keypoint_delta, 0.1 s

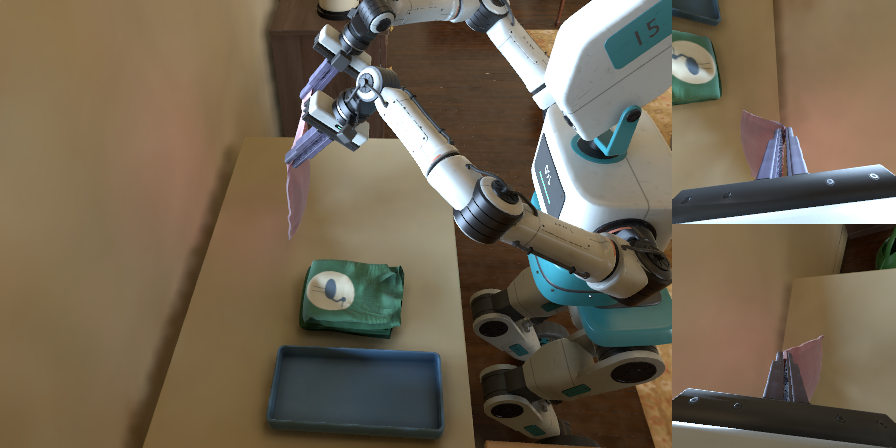R -103 715 1130, -64 77 5, 77 64 -6, 3. L -121 714 887, -66 73 15, -74 -67 -4, 8. Base. Camera 1790, -3 72 70, 100 5 0

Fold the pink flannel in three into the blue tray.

R500500500503503500497497500 L500500500503503500497497500 B500500500
